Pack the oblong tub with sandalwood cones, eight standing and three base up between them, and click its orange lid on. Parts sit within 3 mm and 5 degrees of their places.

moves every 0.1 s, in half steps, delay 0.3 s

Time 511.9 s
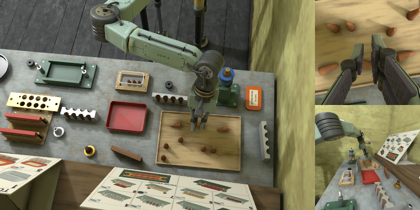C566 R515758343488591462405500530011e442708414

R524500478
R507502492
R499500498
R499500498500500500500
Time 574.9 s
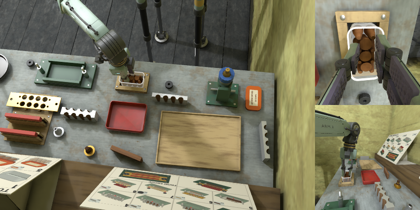C566 R450766400503599512515487598022e398718467

R500454500
R502478499
hold
R500500500
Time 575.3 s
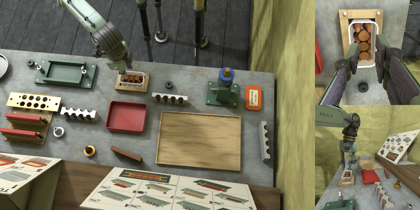C566 R449756400503599512515488598023e400712467

hold
R517502502500504500540
R549504506500508500540
R580504509499514503540e517474473
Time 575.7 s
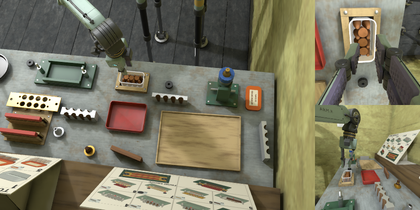C566 R450753400503599512515487598022e400711467

R597504511497522504538e525462466
R607504512497528504500e531456460
R607506512499530503500e530476447
R607506512499532503500e532496433
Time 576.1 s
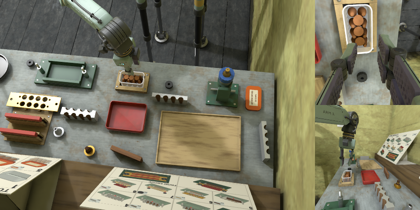C566 R458753401503599512521488597034e402709464

R609506512499536503500e532512421
R609504512496538502500e539514417
R609504512496538502500e548508417
R610506513496540502500e558510414
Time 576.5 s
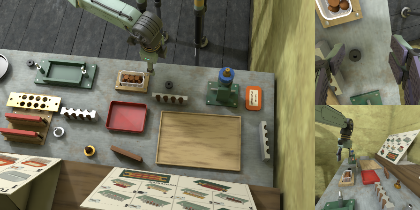C566 R481754404502599510541490591065e409703453

R607506512499542503500e565510415
R607506512499542503500e572504420
R609504512496542502500e581498427
R606506511496542502500e585502431
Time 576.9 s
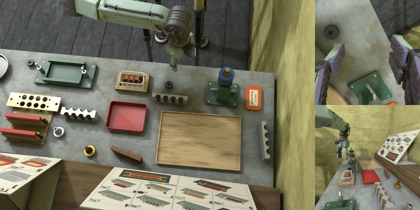C566 R503755407501600507564493576065e419705436

R609506512496544502500e594512431
R609506507496544502500e597506440
R607506501496542500500e600512446
R602504483497540499500e597508456
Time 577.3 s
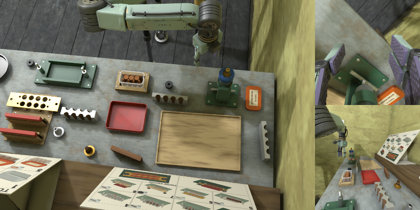C566 R525757409501600505584496554065e436705420

R591506458497538499500e587498471
R576504431497536499500e575492482
R559504411496534500500
R542504402496532500500
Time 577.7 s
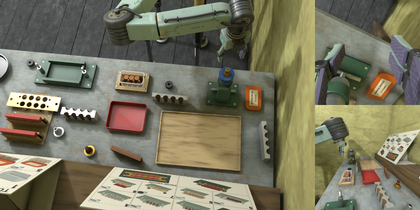C566 R547758410500600503596499526065e457707408

R535506401496530500500
R528514417497524499500
R518528440497518499500e526514493
R508530464497512499500e510508497
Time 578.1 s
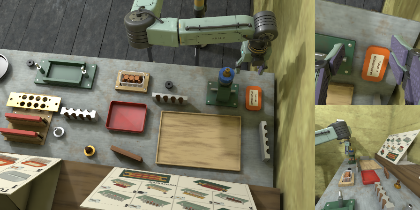C566 R561759394500600502600500501065e472706405

R500516484
hold
hold
hold
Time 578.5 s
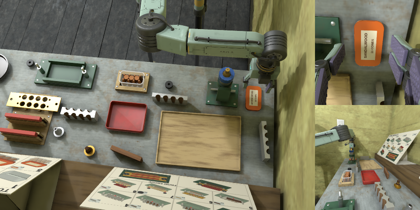C566 R566763381500600501599500488065e479709404

R499520489
R499540482500502500500
R499554482
R500550488
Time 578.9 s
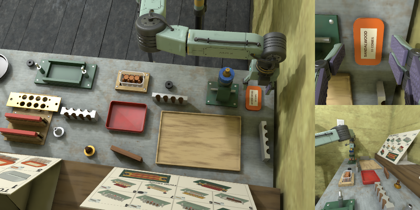C566 R566764381500600500599500487065e478709404

R501542493
R501532497
R500518500e498500501
Re496496502
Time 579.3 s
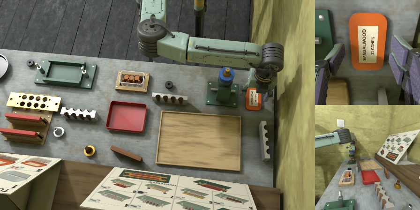C566 R566773377500600500599500486065e479714402

hold
hold
R500500500500500500480
hold
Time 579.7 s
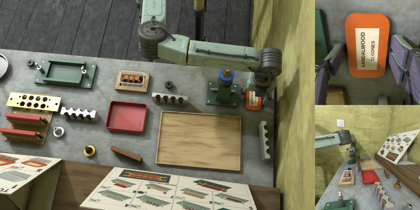C566 R566777377500600500599500486065e479716402

hold
hold
hold
hold
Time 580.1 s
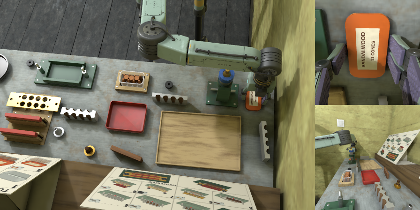C566 R566777377500600500599500486057e478716401

R500494500
R500466500
R499434498500498500500
R490412490500488500500e500462512
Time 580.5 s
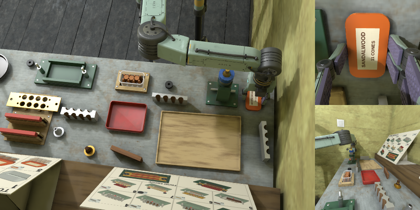C566 R566777377500600500599500486056e479716401

R480410477500478500500e498462513
R463422452500472500500e490474510
R446446434500468500500e482490505
R436460423501466502500e481498503
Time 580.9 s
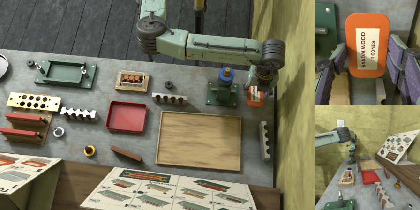C566 R564763376500600500600500492056e479711403

R429464425499464503500e481498503
R419472444498460501500e463498507
R408482468498460501500e438500511
R401496502498458501500e414504517
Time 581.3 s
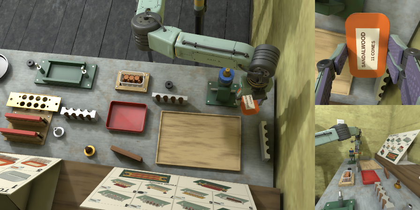C566 R553752362500600501599499515056e476708404

R403506530500458500500e401506524
R403514548501456502500e395514530
R409516554503456501500e401514536
R410518556503456501500
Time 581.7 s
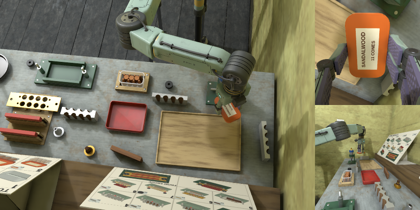C566 R534749358500600499590500544056e464708406

R406518558503456501500
R410516556503458501500
R410516556503458501500e414510563
R408518557501460502500e418490576
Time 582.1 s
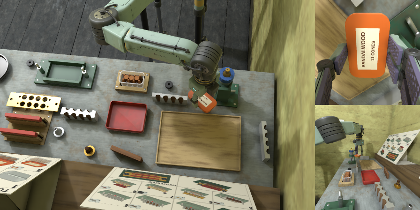C566 R515752368500600499572500570056e442711414

R408518557501460502500e420500580
R408516557503462501500e426520577
R408516557503464501500e430508588
R410516556503468501500e439502592
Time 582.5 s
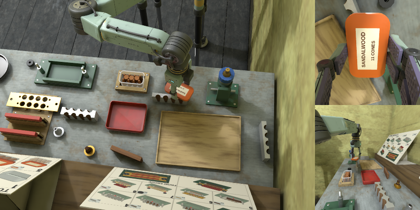C566 R495756380500600499548501588056e423713426

R417516552501474502500e448512585
R430514543502480499500e460510577
R445510532502484499500e475490566
R468504517e488484541
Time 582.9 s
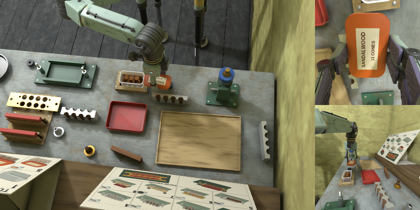C566 R476759391500600499525501597056e408715444

R489502506501498502500
hold
hold
R476500506
